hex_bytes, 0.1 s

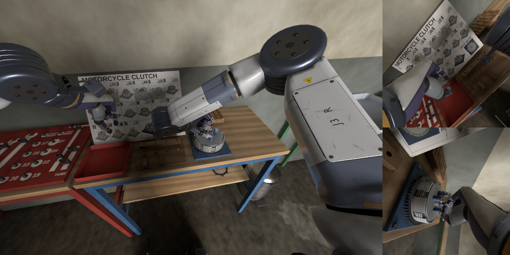R 79 372 396, 76 64 -10, 19 -8 98, 0, tips 13 34 124, 17 55 125, 7 44 70, -10 40 62, -21 40 56. L -252 273 325, 0 100 0, -9 0 -100, 11, tips 15 -28 124, 15 -66 126, 7 -43 74, -10 -40 66, -22 -39 59. Base. Camera 1306, 0 65 76, 100 0 0

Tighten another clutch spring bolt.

800800800800800800FFF8057D681C80082E8258008017ED8018007EC7FA7FD7EC800800800800800800E12800800800800800800800800800800800800800800800800800800
